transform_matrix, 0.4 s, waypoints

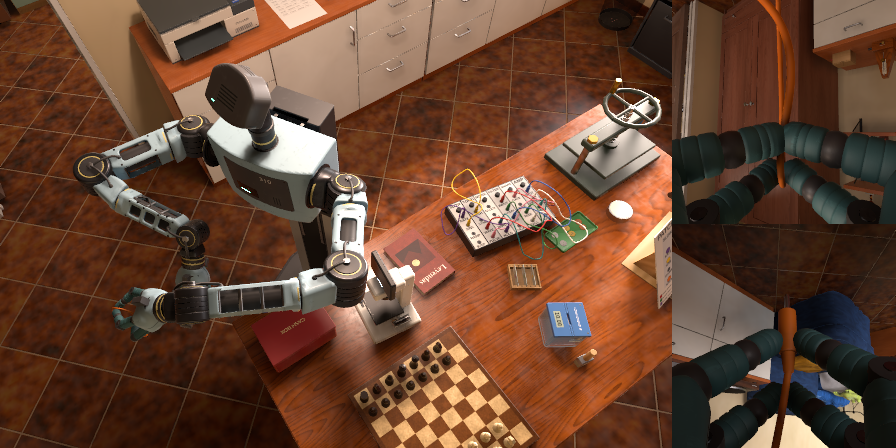R 456 -41 1053, 64 19 -75, -33 94 -5, 4, tips 19 -8 130, 19 13 131, -19 5 130, -19 -5 130. L 569 -40 1302, 28 -82 -50, 95 32 0, 0, tips 19 5 109, 19 -6 108, -19 -7 129, -19 6 129. Base. Camera 664 599 2265, -44 -30 -85, -47 88 -6
right matrix: -0.694 -0.335 0.637 0.456 -0.281 0.941 0.188 -0.041 -0.663 -0.049 -0.747 1.053; gripper: 0.004; thumb: 0.019 -0.008 0.130; index: 0.019 0.013 0.131; middle: -0.019 0.005 0.130; ring: -0.019 -0.005 0.130
left matrix: -0.164 0.946 0.280 0.569 0.471 0.325 -0.820 -0.040 -0.867 -0.003 -0.498 1.302; gripper: 0.000; thumb: 0.019 0.005 0.109; index: 0.019 -0.006 0.108; middle: -0.019 -0.007 0.129; ring: -0.019 0.006 0.129
base: 0.000 0.000 0.000

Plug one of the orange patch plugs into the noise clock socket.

right matrix: -0.697 -0.333 0.635 0.451 -0.283 0.941 0.184 -0.043 -0.659 -0.052 -0.750 1.055; gripper: 0.000; thumb: 0.019 0.006 0.124; index: 0.019 -0.010 0.119; middle: -0.019 -0.015 0.118; ring: -0.019 0.015 0.118
left matrix: -0.164 0.945 0.284 0.571 0.468 0.328 -0.820 -0.041 -0.868 -0.002 -0.496 1.302; thumb: 0.019 -0.008 0.097; index: 0.019 0.012 0.089; middle: -0.019 -0.003 0.128; ring: -0.019 0.003 0.128
